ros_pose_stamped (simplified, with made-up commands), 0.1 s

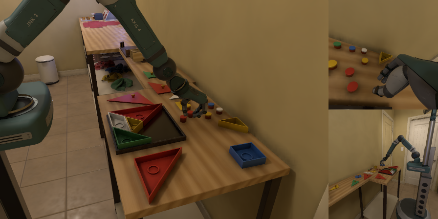R 642 -12 71, 7 24 -97, 92 -39 -3, 17, tips 15 16 124, 20 47 121, 4 48 120. Base. Camera 266 -731 532, 29 83 -48, 94 -34 -1
pose: {position: {x: 0.6418, y: -0.0116, z: 0.0714}, orientation: {x: -0.829, y: -0.545, z: -0.097, w: 0.083}}
gripper: {position: 0.0168}
thumb: {thumb_x: 0.0150, thumb_y: 0.0158, thumb_z: 0.1244}
index: {index_x: 0.0205, index_y: 0.0473, index_z: 0.1214}
middle: {middle_x: 0.0044, middle_y: 0.0479, middle_z: 0.1201}
base: {forward: 0.0000, left: 0.0000, turn_left: 0.000}

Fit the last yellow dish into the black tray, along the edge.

pose: {position: {x: 0.6991, y: -0.0278, z: 0.0717}, orientation: {x: -0.803, y: -0.587, z: -0.100, w: 0.027}}
gripper: {position: 0.0167}
thumb: {thumb_x: 0.0150, thumb_y: 0.0160, thumb_z: 0.1244}
middle: {middle_x: 0.0044, middle_y: 0.0478, middle_z: 0.1201}
base: {forward: -0.0001, left: 0.0000, turn_left: 0.000}
